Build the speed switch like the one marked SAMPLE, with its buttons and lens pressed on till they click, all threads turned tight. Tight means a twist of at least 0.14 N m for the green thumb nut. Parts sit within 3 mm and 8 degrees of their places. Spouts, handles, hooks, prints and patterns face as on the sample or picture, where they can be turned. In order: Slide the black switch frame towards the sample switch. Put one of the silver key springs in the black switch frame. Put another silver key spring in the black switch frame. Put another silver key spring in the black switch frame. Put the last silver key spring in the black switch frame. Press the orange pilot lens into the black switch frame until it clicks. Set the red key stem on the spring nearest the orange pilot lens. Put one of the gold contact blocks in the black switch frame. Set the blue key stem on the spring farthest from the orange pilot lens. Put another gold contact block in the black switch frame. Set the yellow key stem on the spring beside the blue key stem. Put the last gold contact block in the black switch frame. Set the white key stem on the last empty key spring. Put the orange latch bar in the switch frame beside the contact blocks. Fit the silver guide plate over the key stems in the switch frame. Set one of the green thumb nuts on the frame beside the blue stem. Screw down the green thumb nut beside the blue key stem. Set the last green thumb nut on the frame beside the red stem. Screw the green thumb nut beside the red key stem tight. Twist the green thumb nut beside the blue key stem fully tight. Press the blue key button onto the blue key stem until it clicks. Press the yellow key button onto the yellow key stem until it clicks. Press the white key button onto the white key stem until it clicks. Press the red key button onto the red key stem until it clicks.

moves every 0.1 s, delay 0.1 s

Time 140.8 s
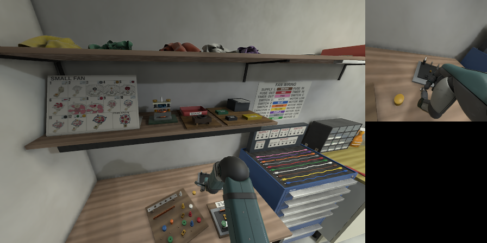C523 R535700411467593517546500589002t518534607i518556608m507544567e542577330

R500500499506510509500
R500501499506509509500
R500501499507509509500
R500501499507508509500
R500502499507507509500
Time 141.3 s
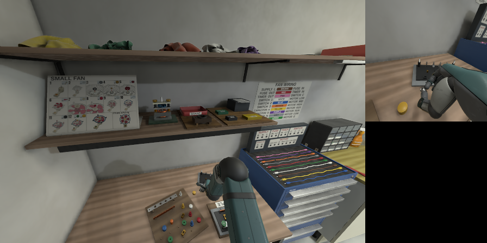C523 R535699411456583535561500579002t518534607i518556608m507544567e542578331

R499510499507506508500
R499520499506505506500
R500528500504503504500
R501532500
R501525500
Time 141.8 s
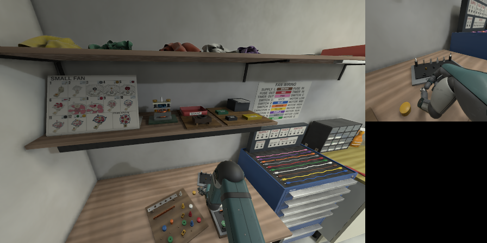C523 R534707412450572548569500572002t518534607i518556608m507544567e542588336

R500513500
R500505499
hold
hold
hold
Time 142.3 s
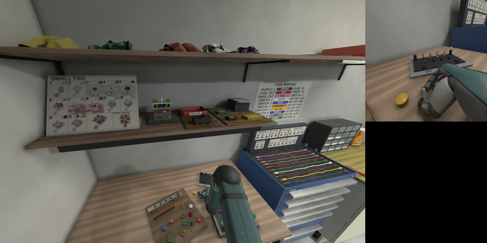C523 R534714411450572548569500572002t518534607i518556608m507544567e542594339

hold
hold
hold
hold
hold
Rt500501499i500499500
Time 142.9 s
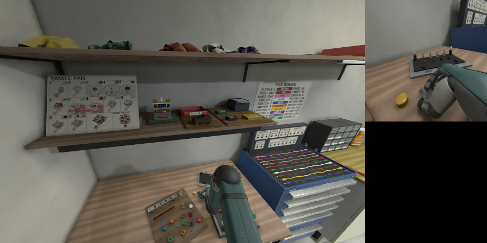C523 R534714411450572548569500572002t518534607i518556608m507544567e542594338

Rt501500500i500499500
Rt500498500i500502500
Rt500495500i500505499
Rt499491501i499511499m500500502
Rt500494501i499509500m500499504
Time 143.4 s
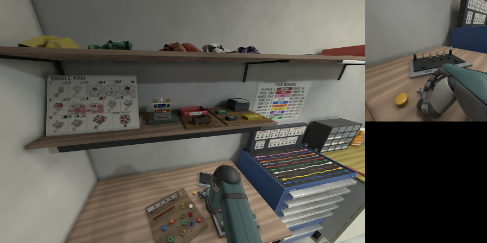C523 R534714411450572548569500572006t518531606i518560608m507544568e542594338

Rt499498500m500499505
hold
R500497500m499500503
R500491500
R500482500499500499500
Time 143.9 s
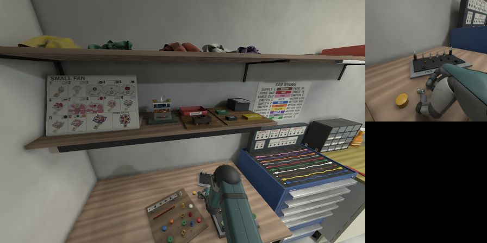C523 R534713411450572548569500572013t517527607i518567608m506543573e542594338

R501472500498499498500
R501473500496497496500
R502485500494495494500
R502495501493494492500
R502498502493493491500
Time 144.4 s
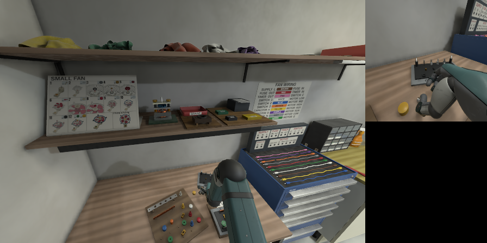C523 R535703411453578540565500576013t517527607i518567608m506543574e542583333

R502499500493492491500
R502498500493491490500
R503498501493491490500
R503499501494490490500
R502499501494489490500
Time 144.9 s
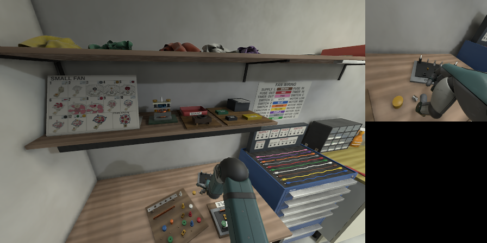C523 R537703411463590523552500585013t517527607i518567608m506543574e543579331

R502499501494489490500
R502499500495488490500
R502498500496487489500
R502498501496486489500
R502499501497486489500
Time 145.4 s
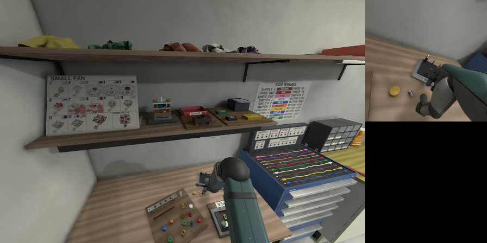C523 R539702411479597507531500595013t517527607i518567608m506543574e543578331

R502500500498486489500
R502499501498485489500
R502499501498487490500
R501499500499491494500
R500500500500495496500
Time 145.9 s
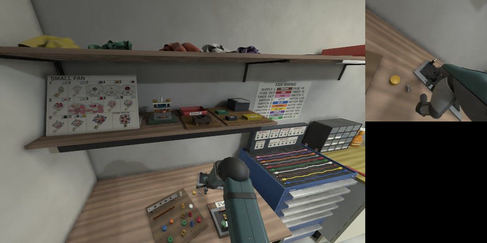C523 R541702411497600500506500600013t517527607i518567608m506543574e543578330

R500500500500497498500
hold
hold
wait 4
R500500500500503502500t501501499i500498499
R499501500500506505500t501504498i501496498m500500498
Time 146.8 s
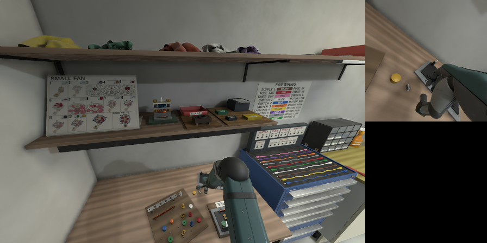C523 R541702411500600500503500600013t517527607i518567608m506543574e543578330

R498502500501510508500t500502499i500498499m501500500
R497502500502513510500t500505499i500496499m500500498
R497502501502514511500t500499501i499501501m500500501
R497503501502514511500
R497503501503513510500
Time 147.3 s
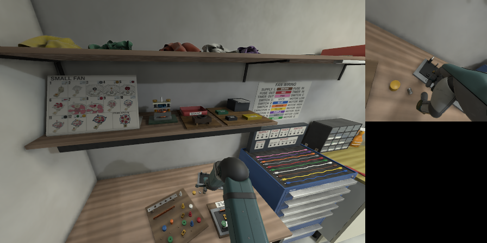C523 R539703411485599503522500598008t517531605i518564607m506543572e543578331

R496503500504512510500
R496503500504512510500
R497503500505512510500
R497502501505511510500
R496502501505510510500
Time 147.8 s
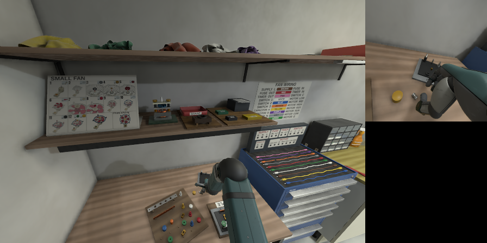C523 R536704412468594516544500590011t518529606i517565607m506543574e542580332

R496503501506509509500
R497503501506509509500
R497503500506508509500
R496503500507507509500
R496503501507507509500
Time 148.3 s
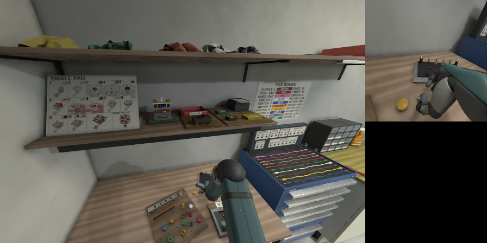C523 R534705413457584532559500581011t518529606i517565607m506543574e542583334

R496504501507506509500
R497509500506505507500
R498514500505504506500
R499517500
R499517500
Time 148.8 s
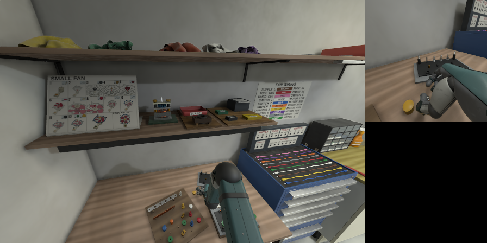C523 R532709414449573546567500574011t518529606i517565607m506543574e541590337

R500512500501500500500
R500506500
hold
hold
hold
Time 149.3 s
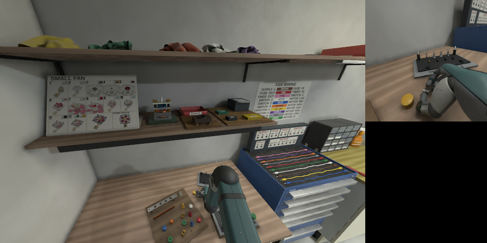C523 R532714414449572547568500574011t518529606i517565607m506543574e541595339

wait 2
R500502500t500501500i500499500
R501503501t500503499i500497499m500500498
Rt500505500i500495500m500500501
hold
R500500499i500496501
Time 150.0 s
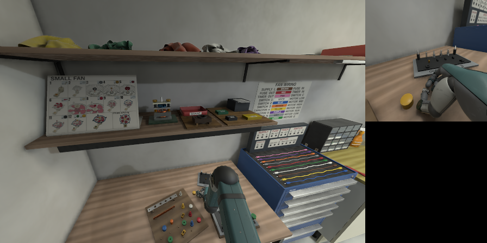C523 R532715414449572547568500574006t518532606i518562607m506543573e541596339

Ri501495500
Rt500501500i501495500
Rt500499500i501495500
Rt500500499i500499499m500500499
Rt500502498i500498498m500500497
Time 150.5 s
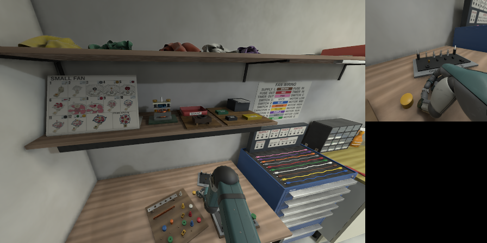C523 R532715414449572547568500574002t517533606i519557608m506543574e541596339

hold
R500499500t500504499i500497499m500500497
R500496500m500500497
R500493501499499499500m500500497
R500494501497498497500t501503499i501496498m500500497
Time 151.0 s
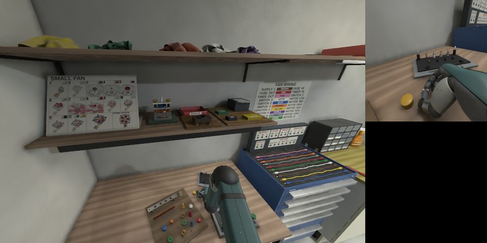C523 R532714414449572547568500574001t517534606i518557608m506543570e541595339

R500497500496497495500t501504499m500500497
R501499500494495493500
R501499500493494492500m500500497
R501499500493493491500
R501499500493492491500
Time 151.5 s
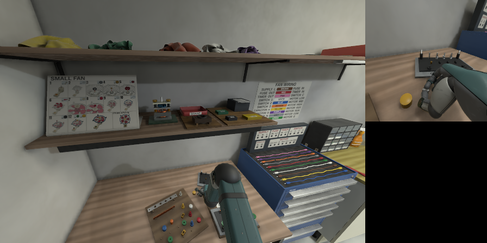C523 R532713413454582535561500579001t518534606i519557608m506543566e541591337

R501498501494491491500m500501499
R501499501494491490500
R501499500494490490500
R501499500495489490500
R501499500495489490500
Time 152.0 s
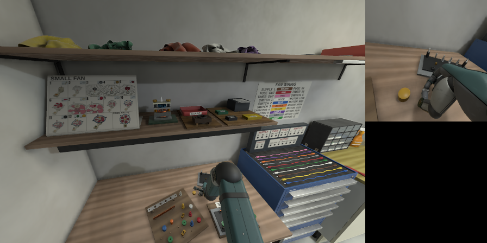C523 R533713413466592518546500589001t518534606i519557608m506544564e541588336

R501499501495488490500
R501499501496487490500
R501499500497487489500
R501499500497486489500
R500499501498486489500
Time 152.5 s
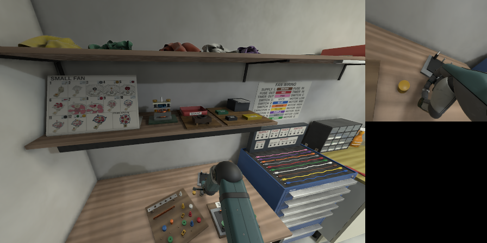C523 R535713413482598505524500597001t518534606i519557608m506544564e541587335

R500499500498485489500
R500499500499485489500
R500499500500485489500
R501499500500485489500
R501499500501485489500
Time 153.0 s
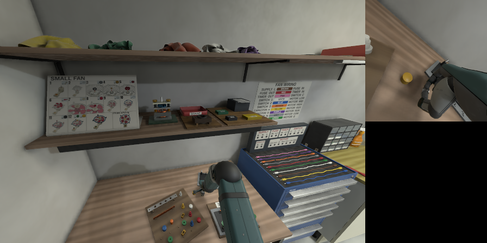C523 R535713413502600500495500600001t518534606i519557608m506544564e540586335

R500499500502485489500
R500500500502485489500
R501499500503486489500
R501499500503486490500
R500499500504487490500
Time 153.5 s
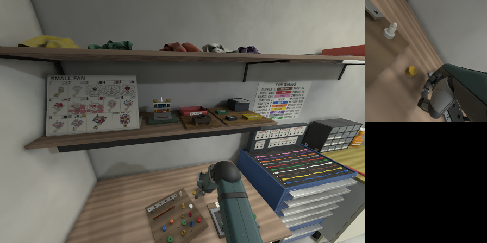C523 R537712413522597508468500595001t518534606i519557608m506544564e539586335

R500500499504487490500
R501500499505488490500
R501499500506489490500
R500499499506489490500
R500500499506490491500
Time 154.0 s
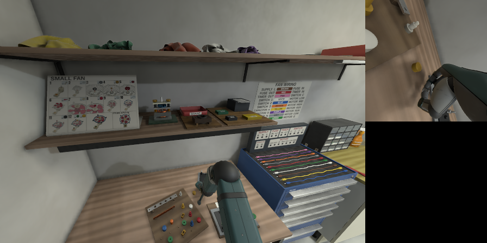C523 R538711413537590523447500585001t518534606i519557608m506544564e538586335

R501500499506491491500
R501500499507491491500
R501499500507492491500
R501500499507493492500
R501500499507494493500
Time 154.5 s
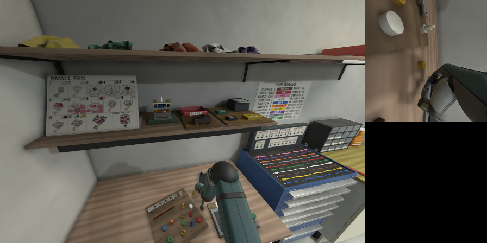C523 R538711414546579541433500575001t518534606i519557608m506544564e537587335

R501502499506495494500
R501503500504497496500
hold
R500501500
R500501500500500500500
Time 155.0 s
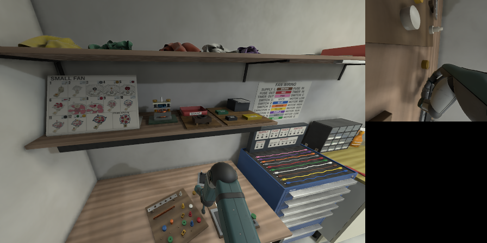C523 R539711414549572549429500570001t518534606i519557608m506544564e537589336

hold
hold
hold
R500502500
R500504500
R500505500
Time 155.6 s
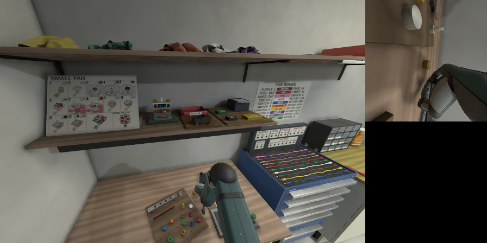C523 R539712414549572549429500570001t518534606i519557608m506544564e537590337

R500504500
R500502500
hold
hold
Rt501502499i500498499
Rt500501500i500499500
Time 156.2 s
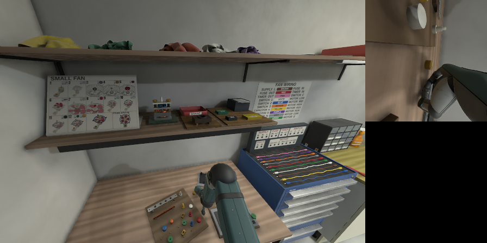C523 R539714414549572549429500570001t518534606i519557608m506544564e537591337

Rt500498500i500502500
Rt500495500i500504500
Rt499492500i499509499m500500502
Rt500493501m500499506
Rt500498500i499505500m500499507
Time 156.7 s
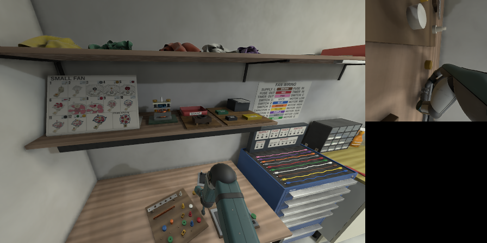C523 R539714414549572549429500570011t517528606i518563608m506544565e537591337

Rm500500506
R500498500m500500504
R500493499m500500503
R500487499m500500502
R500482500499501501500
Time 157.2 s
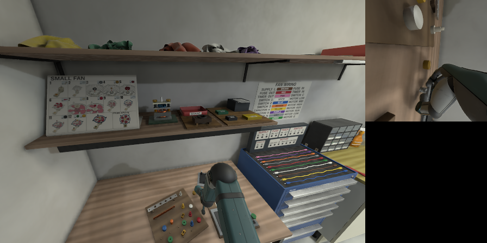C523 R539712414549572549429500570012t518528606i517566608m506543573e537590337

R501484501497502503500
R502491501495505505500
R503496500493506507500
R503497500493507508500
R502496501493508508500
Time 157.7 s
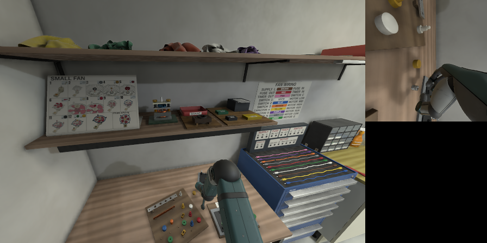C523 R539706413546580540434500575012t518528606i517566608m506543574e538583334

R502497501493509509500
R503498500494509509500
R503497500494510509500
R502497500494510509500
R502497500495511509500
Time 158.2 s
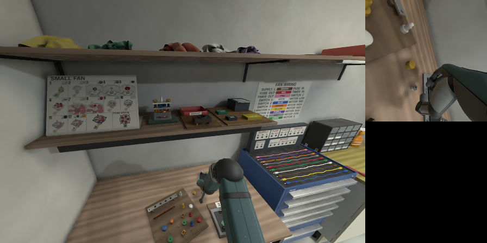C523 R540705413537590522449500586012t518528606i517566608m506543574e539581332

R503497501495512509500
R503497501496512510500
R502497500496513510500
R502497500496513510500
R503498500497514510500
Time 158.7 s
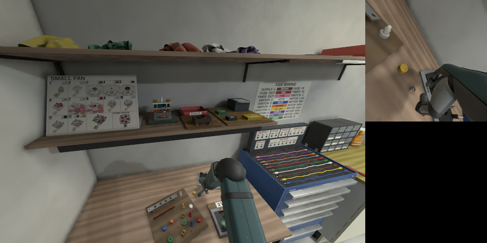C523 R541704413523597507470500595012t518528606i517566608m506543574e541580332

R503498500498514510500
R503498500499514510500
R503498499499514510500
R503498499499512509500
R502498500500508506500
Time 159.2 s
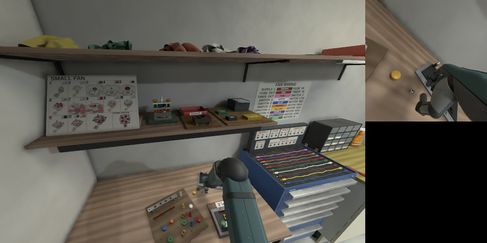C523 R542703412505600500496500600012t518528606i517566608m506543574e542579331

R501499500500505503500
R500499500500503502500
hold
R500500500
hold
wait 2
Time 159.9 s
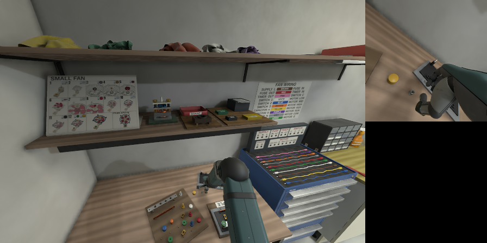C523 R542702412500600500503500600012t518528606i517566608m506543574e543579331

hold
R500496500
R500492500
R500493500
hold
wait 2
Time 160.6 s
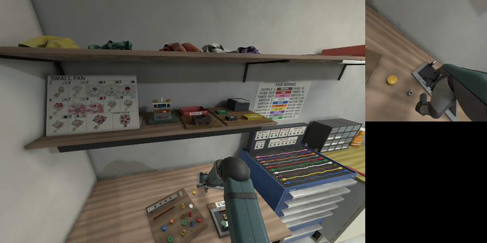C523 R542700412500600500503500600012t518528606i517566608m506543574e543577330

Rt500499501i500501502
Rt500494509i498509511
Rt500480517i497523517
Rt499469516i498531513
Rt498471509i500525505
Rt499478501i501513500
Rt499489498i501508498
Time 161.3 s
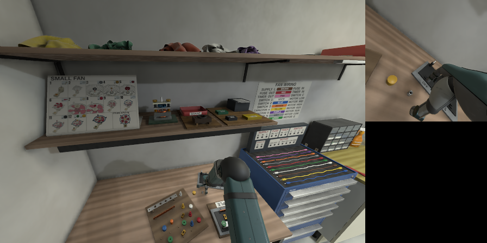C523 R542700412500600500503500600057t517499625i515598625m506543574e543577330

Rt499495498i500504499
hold
Rt499499500
hold
hold
R498496500t500511502i500490502
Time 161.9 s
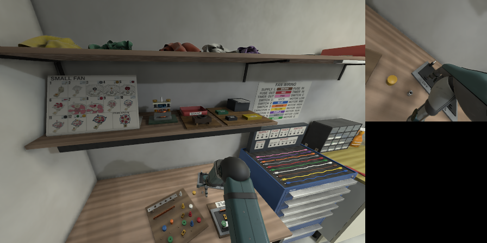C523 R542700412500600500503500600072t515488623i515606624m506543574e543577330

R496492500t500517502i500483502
R495490499500499500500t500515501
R494490499t500510500i500489500
R493494500500499500500t500510500i500490500
R492501500500498500500t500512500i500490500
